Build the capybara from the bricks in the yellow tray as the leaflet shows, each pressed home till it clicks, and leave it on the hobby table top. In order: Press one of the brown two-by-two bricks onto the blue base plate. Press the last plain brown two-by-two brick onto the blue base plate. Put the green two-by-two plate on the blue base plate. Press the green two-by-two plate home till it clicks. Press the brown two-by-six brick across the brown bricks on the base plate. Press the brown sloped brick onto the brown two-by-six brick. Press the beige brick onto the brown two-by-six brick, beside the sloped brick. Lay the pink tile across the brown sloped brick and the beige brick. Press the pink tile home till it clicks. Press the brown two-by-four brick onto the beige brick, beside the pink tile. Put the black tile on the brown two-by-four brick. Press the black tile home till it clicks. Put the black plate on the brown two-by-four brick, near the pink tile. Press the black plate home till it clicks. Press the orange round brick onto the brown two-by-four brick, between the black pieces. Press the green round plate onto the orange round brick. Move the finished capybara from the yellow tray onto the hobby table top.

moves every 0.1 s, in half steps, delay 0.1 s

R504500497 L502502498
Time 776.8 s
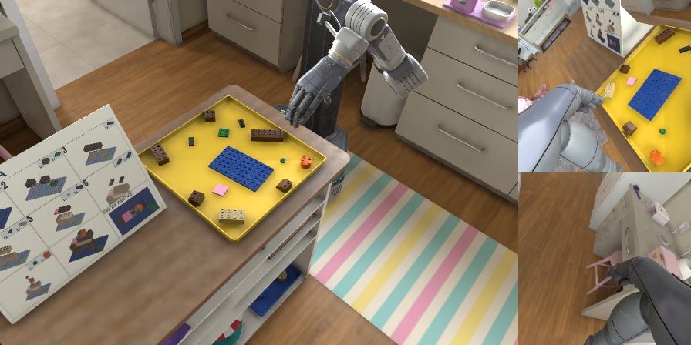C550 R387661577499600497415498447096t515488623i521606624m504606625r487607622l472604602e434656648 L532672442500600500583500556096t515512623i521394624m504394625r487393622l472396602e603678478

B500504503
L504502497 B499515510
B497529519
B496542527
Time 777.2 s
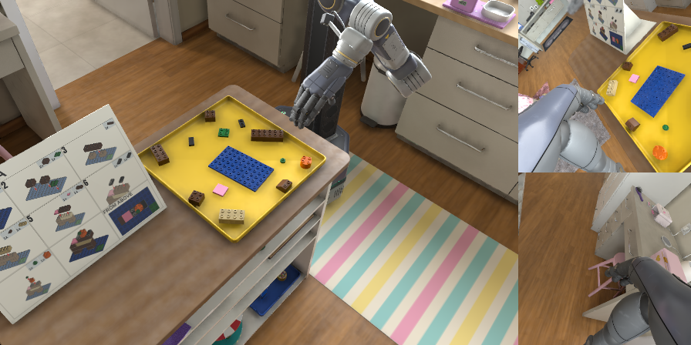C550 R389662572500600496416498445096t515488623i521606624m504606625r487607622l472604602e434656645 L536671439501600499582500557096t515512623i521394624m504394625r487393622l472396602e606678477

B495552533
B494557537
B494558538
B494556536
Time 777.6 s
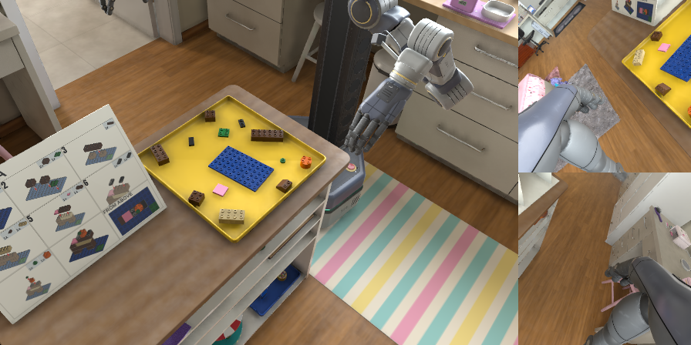C550 R411661531500600497424498435096t515488623i521606624m504606625r487607622l472604602e446656609 L572672418500600500574500567096t515512623i521394624m504394625r487393622l472396602e638678464

B495550532
B496540527
B498528519
B499515510
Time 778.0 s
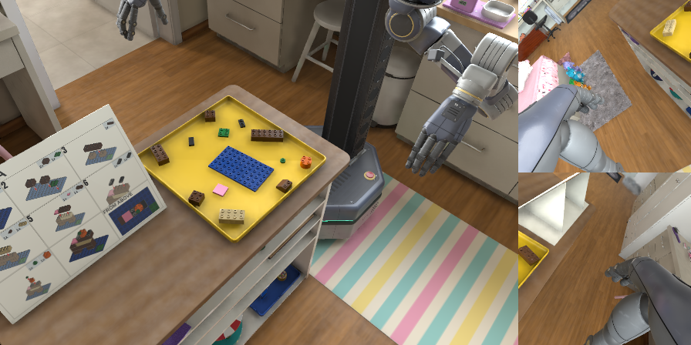C550 R426661508500600497429498430096t515488623i521606624m504606625r487607622l472604602e455656590 L597672407500600500569500572096t515512623i521394624m504394625r487393622l472396602e656678459

hold
hold
hold
hold
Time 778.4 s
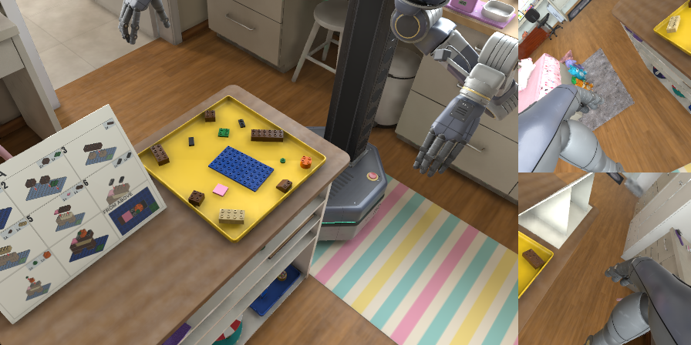C550 R426661507500600496430498429096t515488623i521606624m504606625r487607622l472604602e457657587 L598671407500600499568500573096t515512623i521394624m504394625r487393622l472396602e660678458

hold
hold
hold
hold
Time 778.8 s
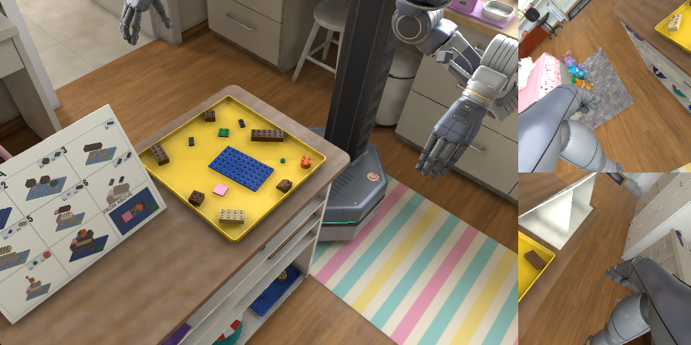C550 R428661505500600497430498429096t515488623i521606624m504606625r487607622l472604602e457657586 L599672406500600500568500573096t515512623i521394624m504394625r487393622l472396602e660678457

hold
hold
Rm500498500
Ri498500500m500481499r500489501l500498501
Ri496500500m500456485r500458494l502476507
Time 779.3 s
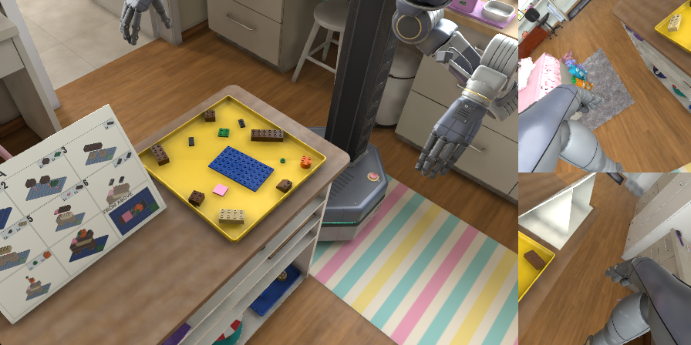C550 R428661505500600497430498429096t515488623i521606624m504601625r488604622l472604603e457657586 L599672406500600500568500573096t515512623i521394624m504394625r487393622l472396602e660678457

Ri495500500m502445462r502437467l506446496
Rm502459456r503450448l507439468
Ri498500500m502483469r502477457l505462455
Rl501489465
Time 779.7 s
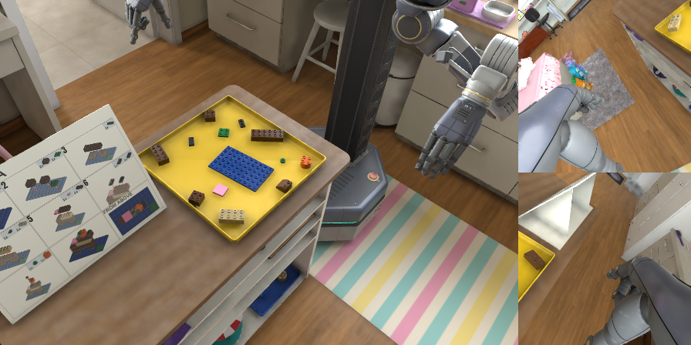C550 R428661505500600497430498429072t515488623i516604624m506545585r490540581l478541586e457657586 L599672406500600500568500573096t515512623i521394624m504394625r487393622l472396602e660678457

Rm500499494l500500486
Rt500501500i500499500m500500496r500501495l500501494
R509508482497506496500t500509501i500491501m500500497
R519518455491518493500t500513501i500489501
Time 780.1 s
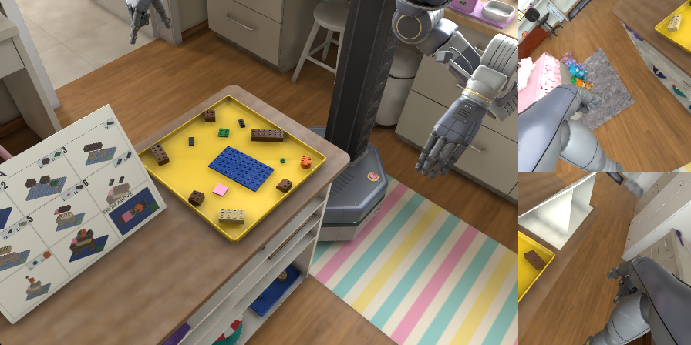C550 R428662504501600496428498430067t515491624i516602625m506544575r490540567l478539561e457657585 L599671406500600500568500573096t515512623i521394624m504394625r487393622l472396602e660678457

R526530431488526490500t500515501i500485501
R531538423486528488500t500513500i500486500 L504504499
R531544423484528490500t500513500i500487500e501526464
R531546423484530490500t500514500i500488500e504532459
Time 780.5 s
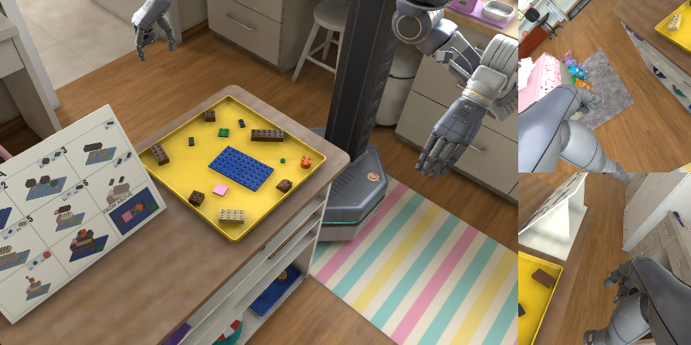C550 R434670487507599485415498447040t515508624i516583625m506544575r490540566l478539560e456661575 L599672406500600500568500573096t515512623i521394624m504394625r487393622l472396602e660678457

R533546424482530491500t500503500i500498500e507534454
R533546422483530493500t500511499i500489499m500500498r500500498l501500498e510536456
R533546422481530495500t500501500i500496500m500500499r500500499l501500499e511534456
R533548422481530495500t500503500e515534455
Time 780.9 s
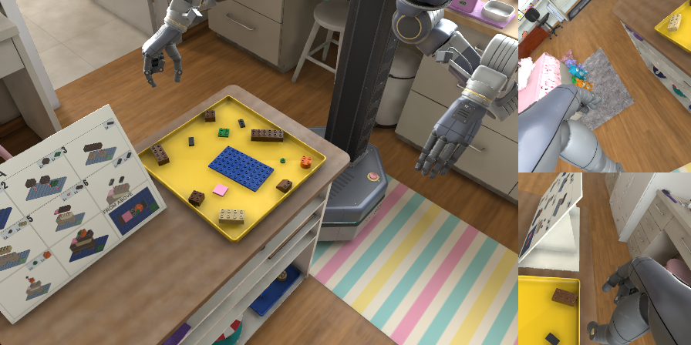C550 R440678472509596472406498465026t515518624i515575625m506544574r490540565l479539559e457667565 L599672406500600500568500573096t515512623i521394624m504394625r487393622l472396602e660678457

R533550424481528495500t500505500i500495500e519534455
R533550424481528495500t501519496i502481496m500500498r500500498l500500498e521534452
R533550424481530497500t500505499i500495499m500500501r500500501l500500501e525532450
R533550422482530499500t500495501i499507501l500500501e528528447
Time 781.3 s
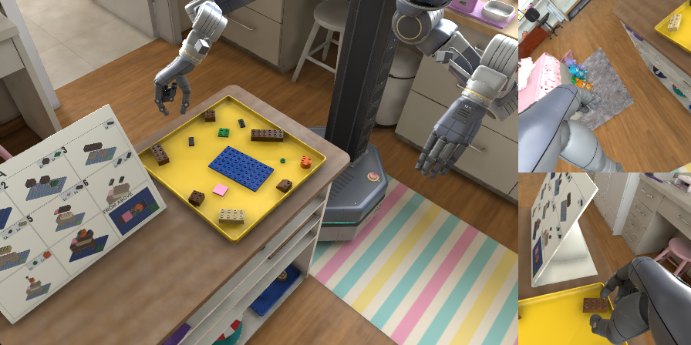C550 R447689454505590457401499487009t516529623i517562623m506544572r490540564l479539558e461673552 L599672406500600500568500573096t515512623i521394624m504394625r487393622l472396602e660678457

R535550422480530499500e532526447
R535550424480530501500e536524444
R535552424480530501500e540518441
R535554422480530503500e545514439
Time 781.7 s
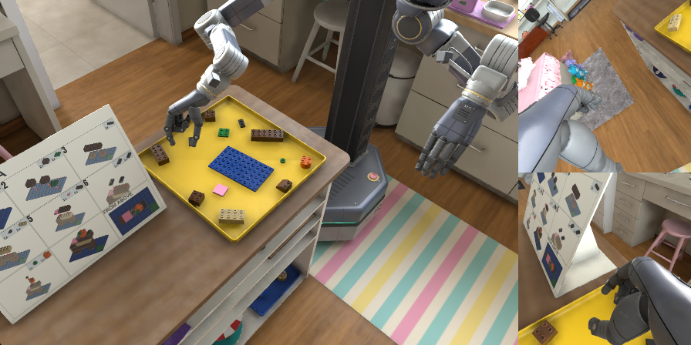C550 R454700437494583445400499510023t515520625i515574625m506544574r490540566l479539560e470679537 L599672406500600500568500573096t515512623i521394624m504394625r487393622l472396602e660678457

R533552424481530505500e551508436
R533552426483528505500e557502433
R529548435484524504500e556496441
R522542448486520504500
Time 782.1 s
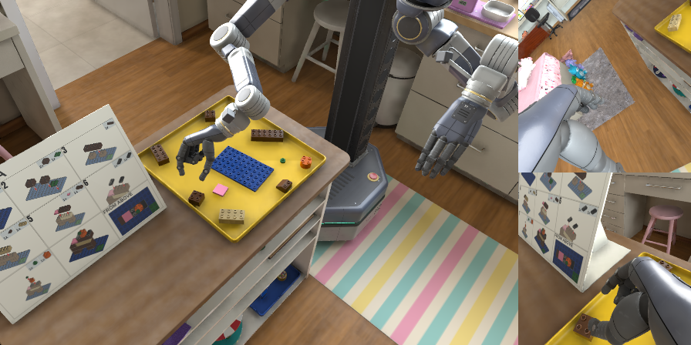C550 R460711420479575437405499531024t515520625i515574625m506544574r490540566l479539560e483680521 L599672406500600500568500573096t515512623i521394624m504394625r487393622l472396602e660678457

R516528469490514502500
R508512489
hold
hold
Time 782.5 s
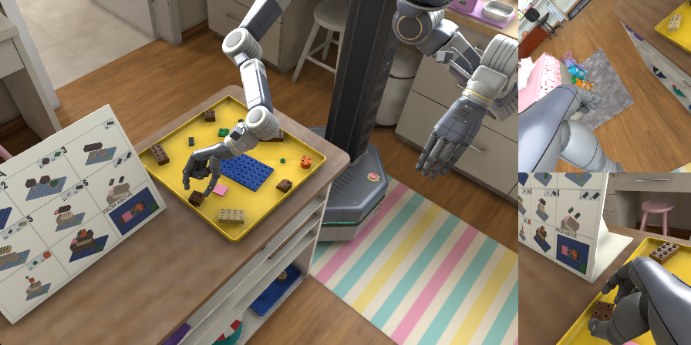C550 R462716414473571435408500539024t515520625i515574625m506544574r490540566l479539560e492679512 L599672406500600500568500573096t515512623i521394624m504394625r487393622l472396602e660678457

R500504500
R500520498
R498536498
R500534498
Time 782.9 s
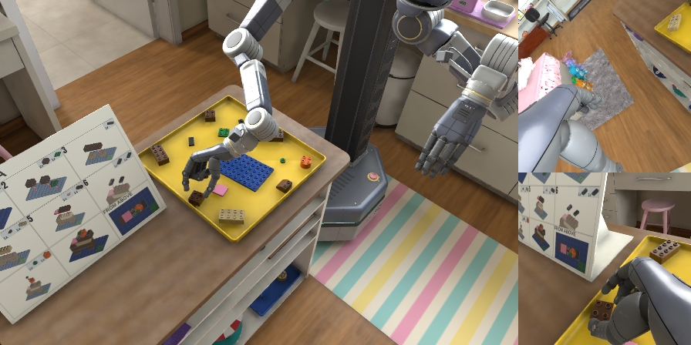C550 R462719414473571435408500538024t515520625i515574625m506544574r490540566l479539560e492679512 L599672406500600500568500573096t515512623i521394624m504394625r487393622l472396602e660678457

R502524500
R504512499
hold
hold
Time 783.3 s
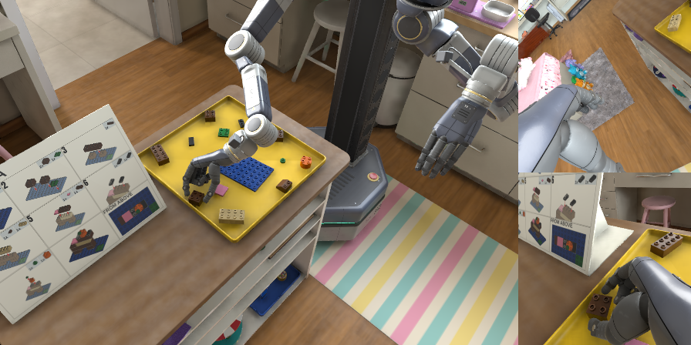C550 R462723414473571435408500538024t515520625i515574625m506544574r490540566l479539560e494681512 L599672406500600500568500573096t515512623i521394624m504394625r487393622l472396602e660678457

Rt500505500i500496500
Rt500506500i500495500
Rt500506500i500495500
Rt500505500i500495500
Rt499500500i500499500
